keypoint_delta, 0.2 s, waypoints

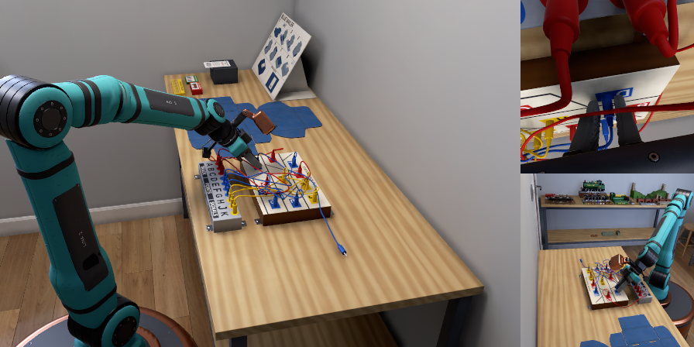R -7 744 1328, 61 76 21, -33 0 94, 19. Camera 1604, 0 51 86, 100 -1 0

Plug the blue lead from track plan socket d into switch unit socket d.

R497495500500500499500500499
